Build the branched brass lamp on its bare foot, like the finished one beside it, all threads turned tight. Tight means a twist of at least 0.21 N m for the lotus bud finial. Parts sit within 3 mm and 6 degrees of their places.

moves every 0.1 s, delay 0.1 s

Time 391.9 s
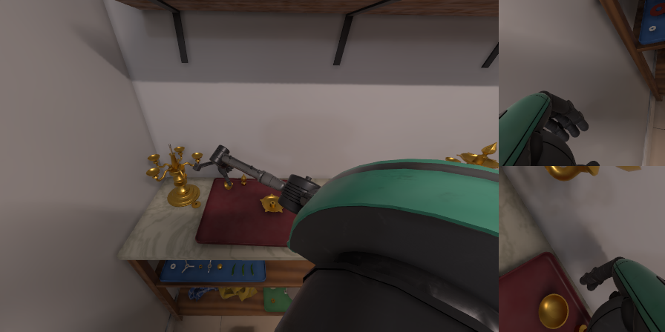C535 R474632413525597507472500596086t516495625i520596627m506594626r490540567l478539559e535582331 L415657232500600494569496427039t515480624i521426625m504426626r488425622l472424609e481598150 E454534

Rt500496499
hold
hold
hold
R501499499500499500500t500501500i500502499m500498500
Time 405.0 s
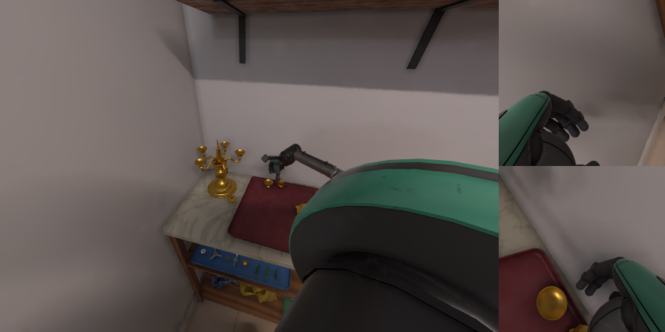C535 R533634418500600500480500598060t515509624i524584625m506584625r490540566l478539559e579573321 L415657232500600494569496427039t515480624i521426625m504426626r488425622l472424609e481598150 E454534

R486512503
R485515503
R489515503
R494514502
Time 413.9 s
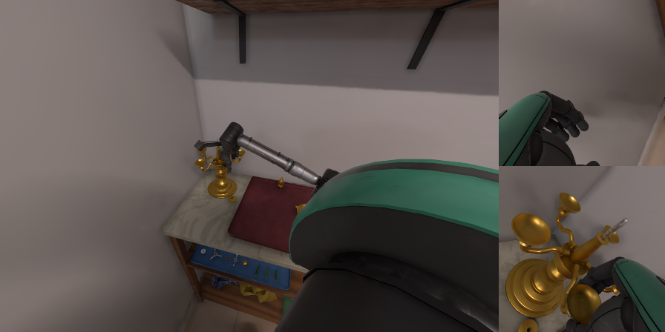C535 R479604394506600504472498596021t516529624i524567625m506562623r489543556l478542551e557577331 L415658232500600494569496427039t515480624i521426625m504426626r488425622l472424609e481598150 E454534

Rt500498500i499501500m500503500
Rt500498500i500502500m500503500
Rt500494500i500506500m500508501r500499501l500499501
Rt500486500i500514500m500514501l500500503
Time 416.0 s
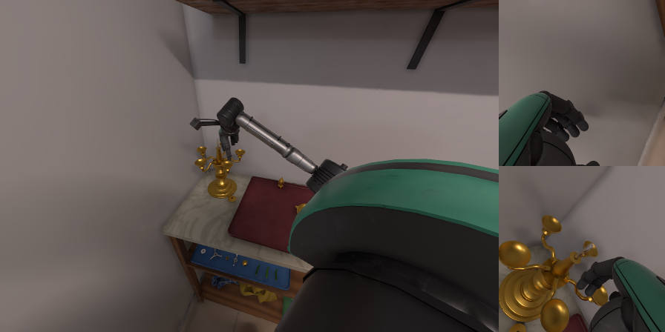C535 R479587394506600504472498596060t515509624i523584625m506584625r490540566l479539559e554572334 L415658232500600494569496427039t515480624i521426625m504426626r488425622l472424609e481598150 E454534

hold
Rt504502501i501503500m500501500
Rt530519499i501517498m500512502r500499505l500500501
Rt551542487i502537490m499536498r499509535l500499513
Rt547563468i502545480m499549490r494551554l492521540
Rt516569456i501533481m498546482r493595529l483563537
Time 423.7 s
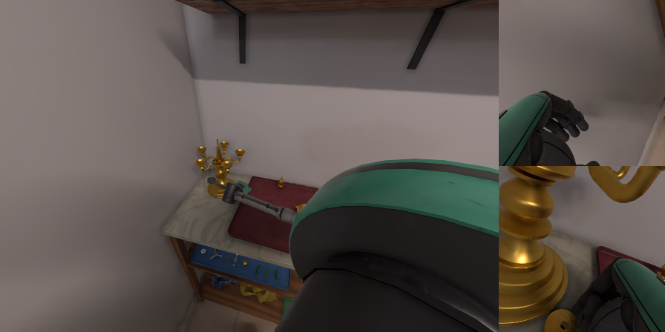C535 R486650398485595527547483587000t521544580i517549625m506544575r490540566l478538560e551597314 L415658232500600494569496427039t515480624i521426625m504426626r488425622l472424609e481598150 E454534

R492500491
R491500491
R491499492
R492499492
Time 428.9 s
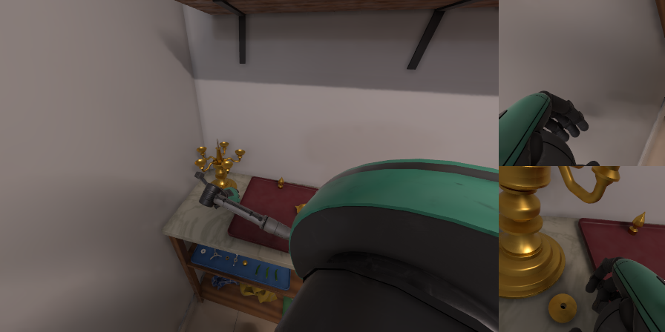C535 R475645382478594526574499567030t516516607i516578607m506544574r490540566l479539560e541603309 L415658232500600494569496427039t515480624i521426625m504426626r488425622l472424609e481599150 E454534

hold
hold
R498507506
R495515512
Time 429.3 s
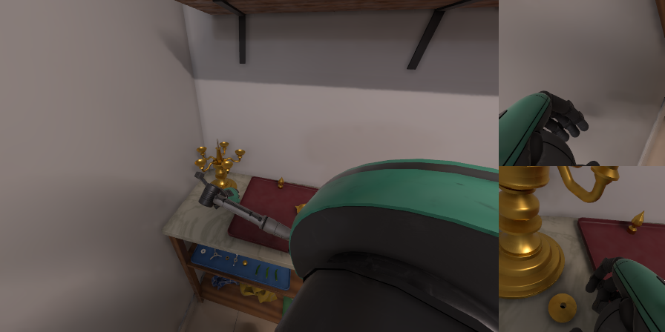C535 R475645382478594526575499566030t516516607i516578607m506544574r490540566l479539560e540603309 L415658232500600494569496427039t515480624i521426625m504426626r488425622l472424609e481599150 E454534

R493517514
R494517512
R496514507
R499511502
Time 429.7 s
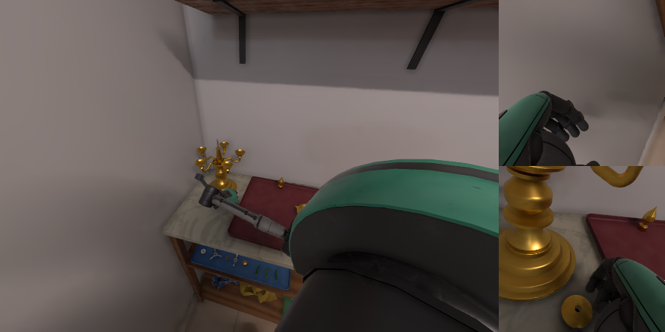C535 R473652387478594526575500566030t516516607i516578607m506544574r490540566l479539560e535602310 L415658232500600494569496427039t515480624i521426625m504426626r488425622l472424609e481599150 E454534

R500505500
hold
hold
Rt501505499i501495500
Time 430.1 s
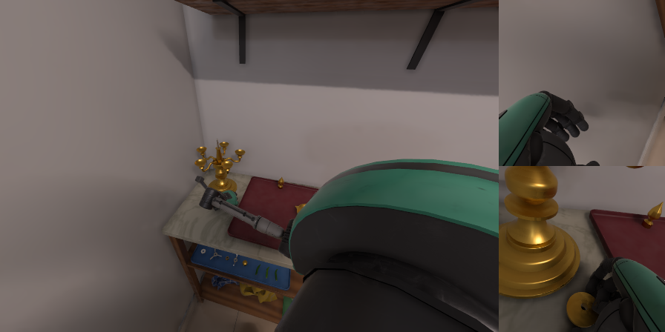C535 R472654388478594526575499566030t516516607i516578607m506544574r490540566l479539560e534602310 L415658232500600494569496427039t515480624i521426625m504426626r488425622l472424609e481599150 E454534

hold
Rt500505500i500495500
Rt500503500i499501500
Rt500503499i500495498m500500499r500500499l500500499
Rt501509498i502489496m500500497r500500497l501500497
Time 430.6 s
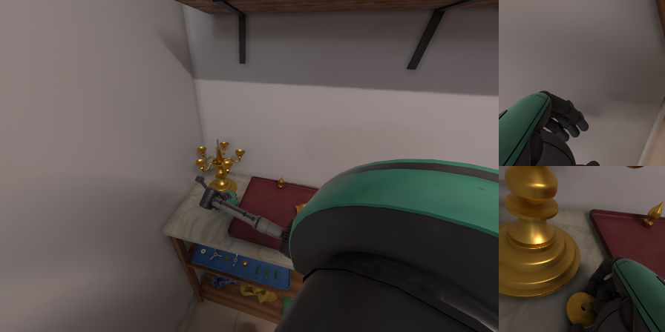C535 R472654388478594526575499566023t516521606i516574608m506544574r490540566l479539560e534602310 L415658232500600494569496427039t515480624i521426625m504426626r488425622l472424609e481599150 E454534

R500500500t501513496i503484494
Rm500500497r500500497l501501497
Rt501515495i502485494m500500497r500500497
Rm500500497r500500497l500500498
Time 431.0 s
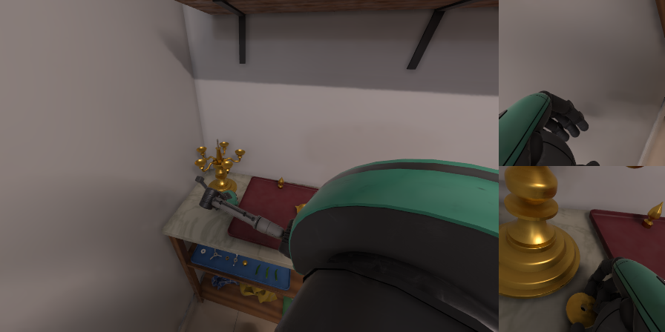C535 R472654388478594526575499566021t516521606i517572607m506544571r490540563l479540556e534602310 L415658232500600494569496427039t515480624i521426625m504426626r488425622l472424609e481599150 E454534

Rm501500497r500500497l500500498
Ri503484494m501500497l500500498
Rm500500497r500501497l500501498
R500498500
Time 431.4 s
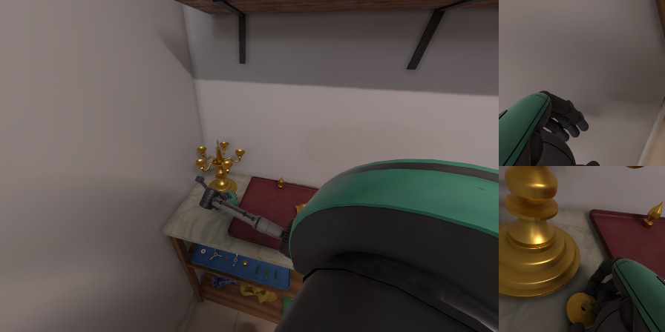C535 R472654388478594526575499566021t516522606i517572607m507544567r490540560l479540554e534602310 L415658232500600494569496427039t515480624i521426625m504426626r488425622l472424609e481599150 E454534

R500493500m500500497r500501498l500501498
R501485497
R502476493
R504470487t502516495m500501499r499501499l500501499e513500501
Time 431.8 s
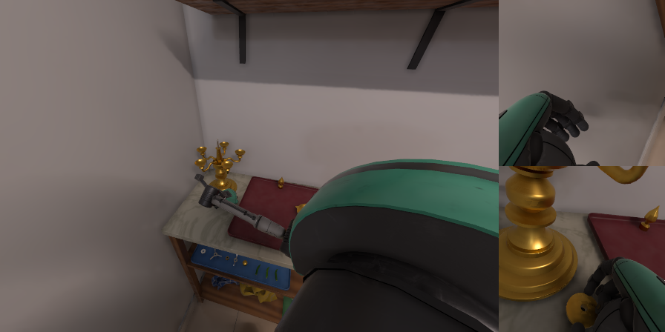C535 R473650386478594526575499566021t516522606i517572607m507544563r490541557l478541551e535602309 L415658232500600494569496427039t515480624i521426625m504426626r488425622l472424609e481599150 E454534

R507467481e517500500
R509465477499499500500
R510463476499498500500
R513461479498495500500
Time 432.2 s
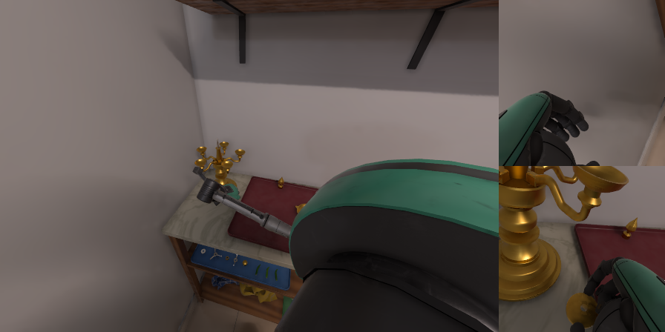C535 R476636378477594526574500567022t516522607i517572607m507545563r490542556l478542551e542602309 L415658232500600494569496427039t515480624i521426625m504426626r488425622l472424609e481599150 E454534

R517458484497491499500
R520456491497487499500e527489509
R521454498496485498500e527485512
R517454510496485498500e518483516
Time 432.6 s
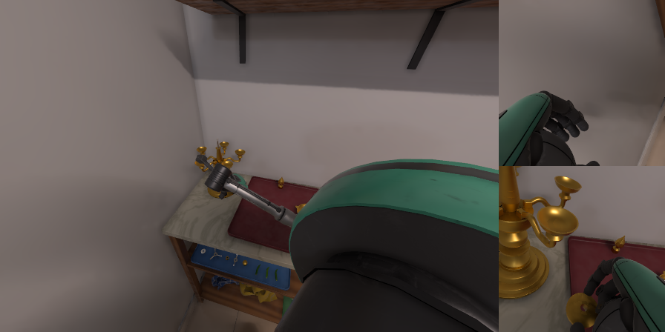C535 R483618373475595519564502577022t516522607i517572607m507545563r490542556l478542551e552600310 L415658232500600494569496427039t515480624i521426625m504426626r488425622l472424609e481598150 E454534

R510457523498488499500e506482519
R502463534500492500500e495483522
R496469541501496501500e486484523
R493473544502498501500e481483523
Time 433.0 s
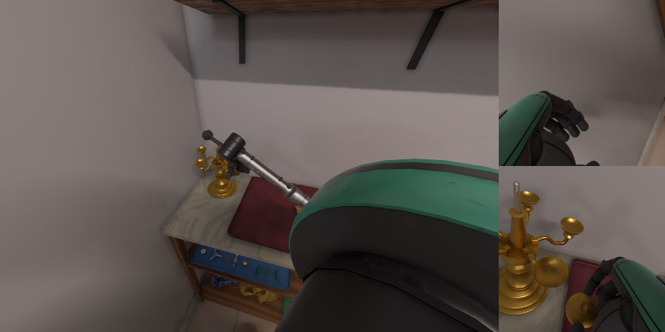C535 R486601383473596512551503586022t516522607i517572607m507545563r490542556l478542551e555593318 L415658232500600494569496427039t515480624i521426625m504426626r488425622l472424609e481598150 E454534

R491474545
R492473545503499501500
R492474545503499501500
R492475544503499501500
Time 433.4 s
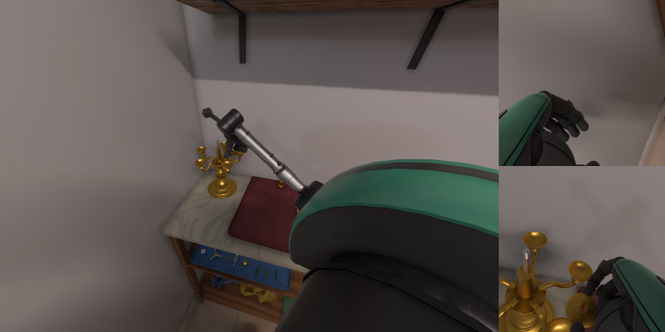C535 R482590402472595514549502587022t516522607i517572607m507545563r490542556l478542551e546585327 L415658232500600494569496427039t515480624i521426625m504426626r488425622l472424609e481598150 E454534

R491476542503499501500
R493479536
R495483528502500500500
R497489517502500500500
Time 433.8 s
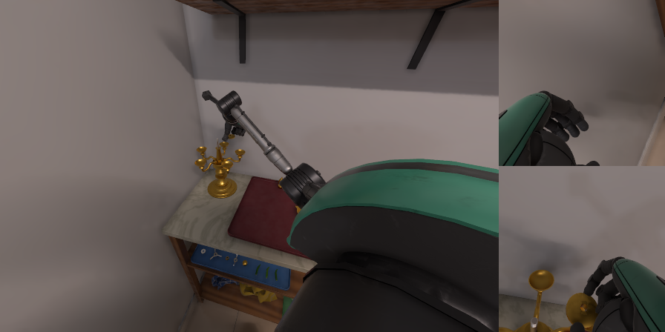C535 R479582417471594515548501588022t516522607i517572607m507545563r490542556l478542551e536576334 L415658232500600494569496427039t515480624i521426625m504426626r488425622l472424609e481598150 E454534

R498495507
hold
hold
R491501496501500500500
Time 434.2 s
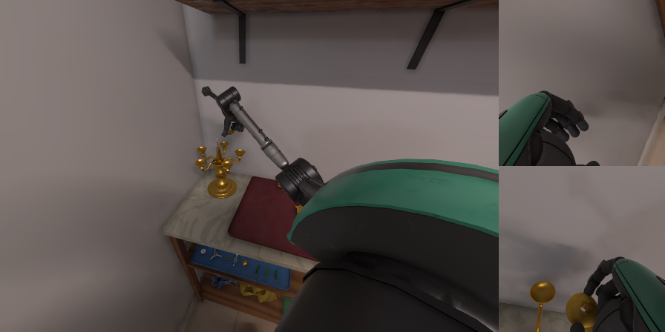C535 R478579422471594517548499588022t516522607i517572607m507545563r490542556l478542551e533573336 L415658232500600494569496427039t515480624i521426625m504426626r488425622l472424609e481598150 E454534

R482501492502500500500
R476501489502500500500
R476501489502500500500
R479501491
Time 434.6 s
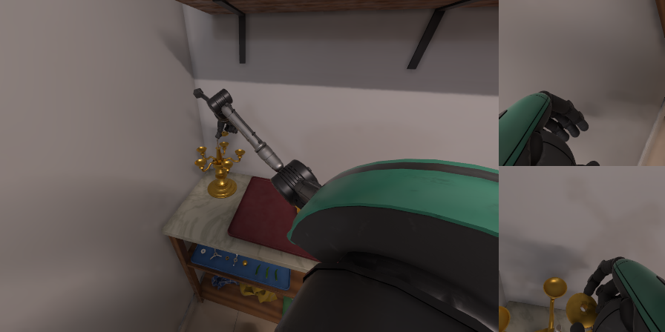C535 R472580419471594518548498588022t516522607i517572607m507545563r490542556l478542551e530574335 L415658232500600494569496427039t515480624i521426625m504426626r488425622l472424609e481599150 E454534

R483501493501500500500
R491502496
R497504498
R500505499
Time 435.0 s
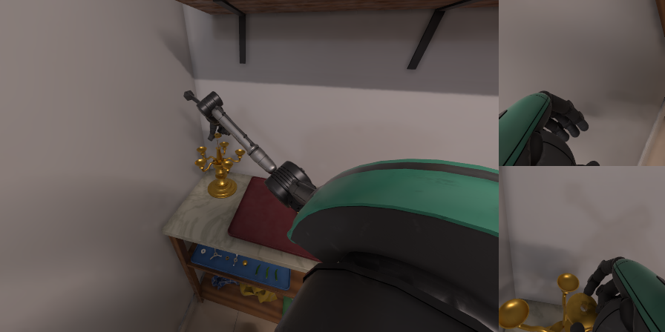C535 R465581416471594520548496588022t516522607i517572607m507545563r490542556l478542551e526574334 L415658232500600494569496427039t515480624i521426625m504426626r488425622l472424609e481599150 E454534

R501505500t502516494i502485495r500501500
R501506500
R500507500e504501500
hold
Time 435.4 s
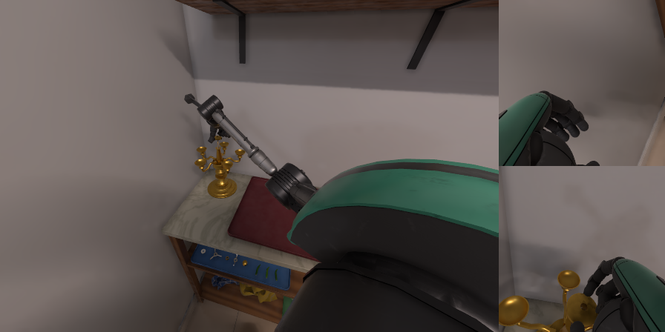C535 R465583416471593520548496588021t517523606i516572609m507545563r490543556l478542551e526576333 L415658232500600494569496427039t515480624i521426625m504426626r488425622l472424609e481598150 E454534

Ri503484492
hold
hold
R500493500
R502487501
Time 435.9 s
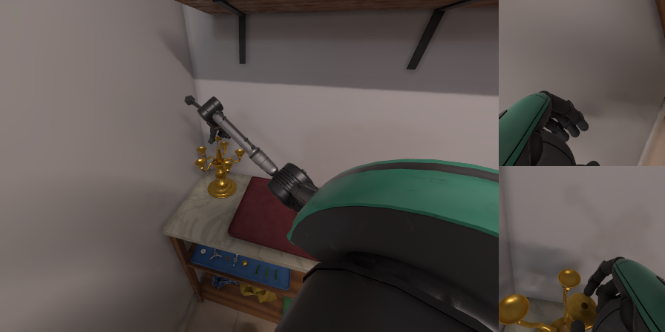C535 R465584416471593520548496588020t518523605i516572609m507545563r490543556l478542551e527576334 L415658232500600494569496427039t515480624i521426625m504426626r488425622l472424609e481599150 E454534

R508486504t500513496i503483492
R515490507
R521494509
R524497510
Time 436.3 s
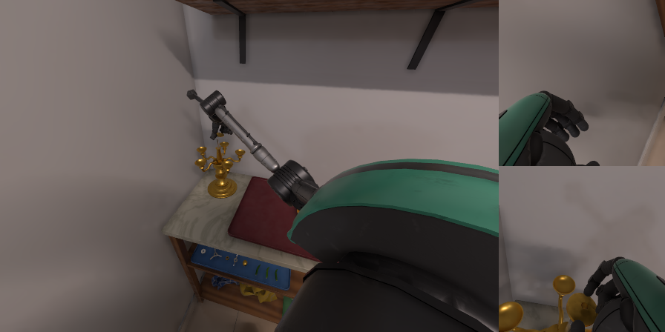C535 R468579418471594520548496588020t518523606i516572609m507545563r490543556l478542551e528574335 L415658232500600494569496427039t515480624i521426625m504426626r488425622l472424609e481599150 E454534

R523498509
R519499508
R510499505500500499500
R504499502
